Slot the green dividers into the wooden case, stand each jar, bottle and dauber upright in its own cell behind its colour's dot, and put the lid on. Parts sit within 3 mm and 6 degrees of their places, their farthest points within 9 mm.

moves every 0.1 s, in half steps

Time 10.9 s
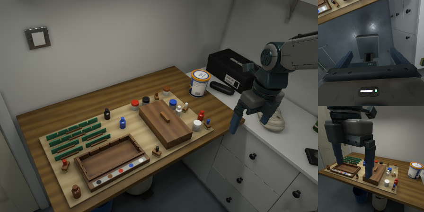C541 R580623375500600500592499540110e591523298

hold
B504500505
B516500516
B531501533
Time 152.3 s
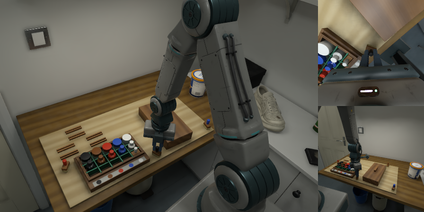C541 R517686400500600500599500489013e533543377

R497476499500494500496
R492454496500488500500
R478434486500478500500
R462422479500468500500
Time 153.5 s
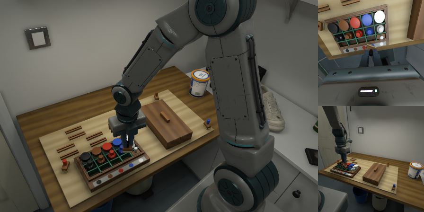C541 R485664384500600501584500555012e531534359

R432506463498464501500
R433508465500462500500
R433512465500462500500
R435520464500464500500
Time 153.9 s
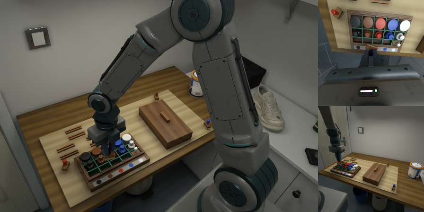C541 R472666377500600500568500574012e524537360

R440534468500466500500e452534518
R448544472499468503500
R467544483499478503500
R487534492500486500500
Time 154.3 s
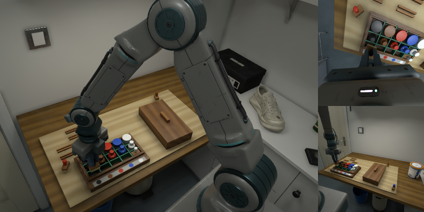C541 R461675371500600500549500587012e513546364

R496518498
hold
hold
hold
hold
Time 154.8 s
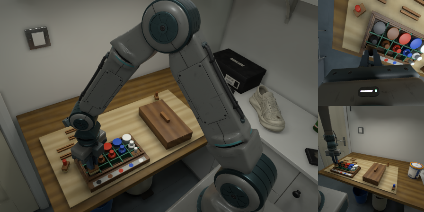C541 R461677371500600500547500588012e513546364

R500514500
R502526499500502500500
R500530500
R500528500
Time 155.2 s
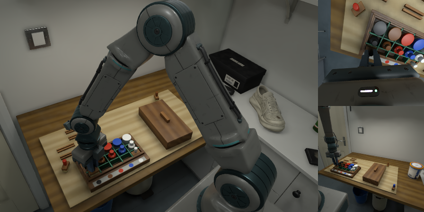C541 R461681371500600500548500588012e510549365

R500522500
R500516500
hold
hold
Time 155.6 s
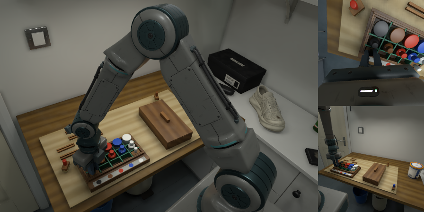C541 R461685371500600500548500588012e508551365

hold
R500500500500500500510
R500500500500500500507
hold
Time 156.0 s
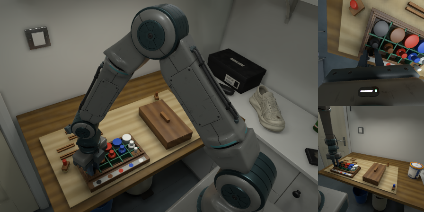C541 R461685371500600500548500588019e508551365

hold
R500496500
R500478500
R496460501
R472446509
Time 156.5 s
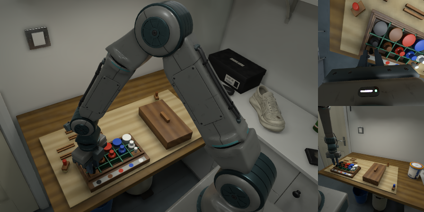C541 R460680371500600500548500588019e510548365

R445444518
R419464523500498500500
R407488526500498500506
R408514525
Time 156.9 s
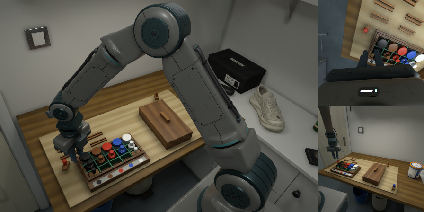C541 R445672376500600500547500588021e507551366

R423530522
R453534512
R480530506
R495518503
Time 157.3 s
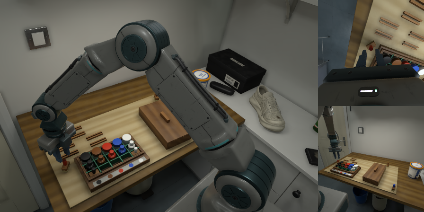C541 R434679379500600500547500588025e499561368

hold
hold
hold
R502516499
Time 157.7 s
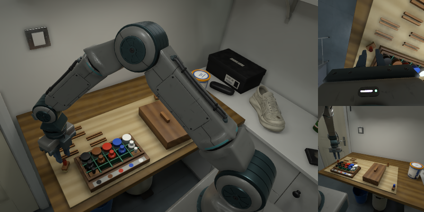C541 R434681379500600500547500588025e498562369

R502532499
R500534500
R500524500
R500512500
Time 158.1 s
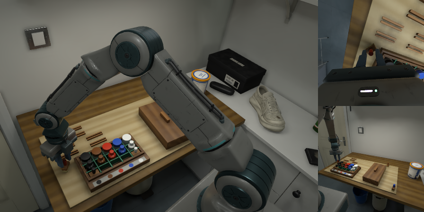C541 R434686379500600500547500588025e496565369

hold
hold
R500498500500500500484
hold
R500500500
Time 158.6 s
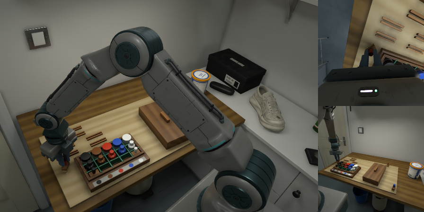C541 R433686379500600500547500588013e496565369

hold
R500496500
R503480501500504500496
R506456501500508500500
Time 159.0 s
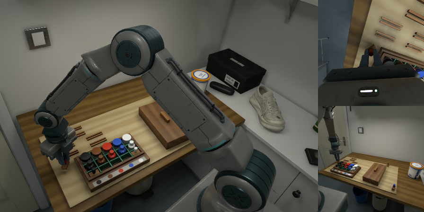C541 R434683379500600500549500587012e497564369

R511428502500514500500
R521410503500522500500
R538410503500528500500e555438485
R554422505499532498500
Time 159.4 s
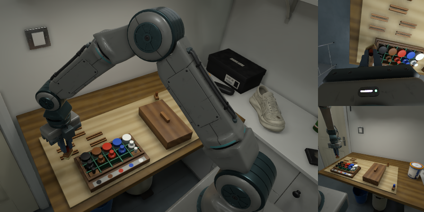C541 R440665380499600501563500577012e506552365

R565442507499536498500
R570462508500536500500
R573480509500534500500
R575492508499534498500
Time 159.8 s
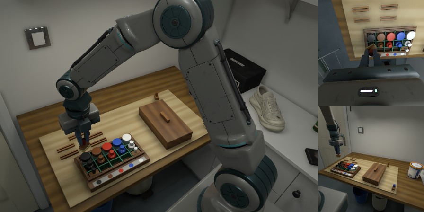C541 R455658381499600500581500558012e518541361

R576504509499536498500
R576514509500536500500
R573528509500536500500
R568542508500534500500
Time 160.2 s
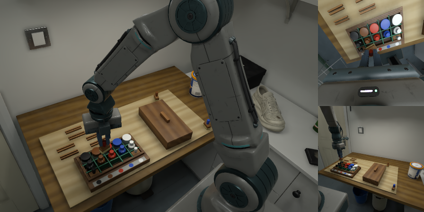C541 R471662383499600500594500534012e525537359

R553560508500530500500
R539570505500526500500
R520560501500518500500
R507538500500508500500
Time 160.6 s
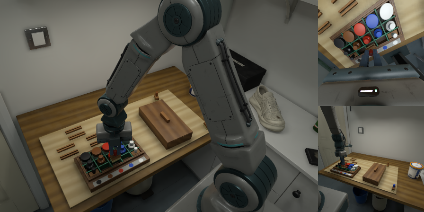C541 R478675384499600500598501518012e521540362

R500518500
hold
R500500500500500500500
R500498500
R500500500
R500512500
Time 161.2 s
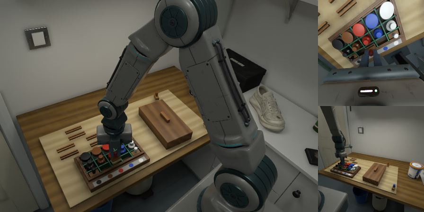C541 R478677384500600500598500518012e519542363

R500526500
R500532500
R501528502
R501520502
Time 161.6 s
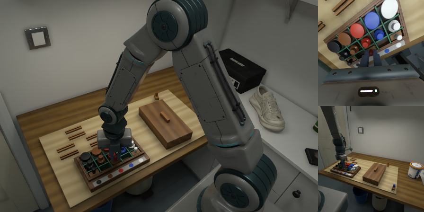C541 R478683384500600500598500518012e515545365

R500514500
R500508500
hold
hold
